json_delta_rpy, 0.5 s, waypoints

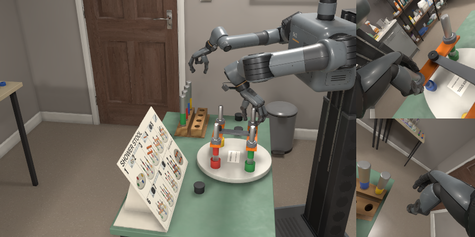R 430 -522 234, 0 -1 -100, 86 -51 0, 49, tips 17 14 124, 26 79 124, 6 80 125, -13 41 67. L 295 -37 172, 1 1 -100, 75 -66 0, 43, tips 17 -17 124, 26 -77 124, 6 -77 124, -13 -40 67. Base. Camera 801 1314 916, -12 -88 -46, -99 15 -3

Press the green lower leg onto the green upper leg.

{"right": {"position": {"x": 0.2, "y": 0.5, "z": 0.2}, "thumb": {"thumb_x": 0.0, "thumb_y": -0.2, "thumb_z": 0.0}, "index": {"index_x": 0.2, "index_y": 0.5, "index_z": 0.4}, "middle": {"middle_x": 0.0, "middle_y": -0.1, "middle_z": 0.0}, "ring": {"ring_x": -0.2, "ring_y": 0.1, "ring_z": -0.3}}, "left": {"position": {"x": 0.4, "y": 0.3, "z": -4.2}, "rotation": {"roll": -0.4, "pitch": 0.1, "yaw": -13.8}, "grip": 0.14, "thumb": {"thumb_x": 0.4, "thumb_y": -14.9, "thumb_z": -1.4}, "index": {"index_x": -0.5, "index_y": 9.8, "index_z": -0.9}, "middle": {"middle_x": 0.0, "middle_y": 9.8, "middle_z": -1.7}, "ring": {"ring_x": 0.0, "ring_y": 0.0, "ring_z": -3.0}}, "base": {"forward": 0.1, "left": 0.0, "turn_left": 0.0}}
